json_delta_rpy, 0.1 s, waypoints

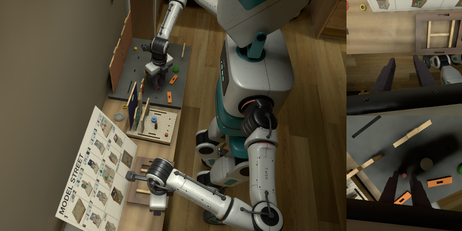R 387 -197 27, 0 0 -100, -73 -69 0, 29. L 359 440 158, 0 0 -100, 0 -100 0, 45. Base. Camera 360 806 1207, -3 -57 -82, -100 -3 6

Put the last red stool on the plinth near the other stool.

{"right": {"position": {"x": 0.1, "y": 0.2, "z": -12.8}, "rotation": {"roll": 0.1, "pitch": 0.0, "yaw": -0.1}}, "left": {"position": {"x": 0.0, "y": -0.2, "z": 0.2}, "rotation": {"roll": -0.2, "pitch": 0.2, "yaw": 0.3}}}
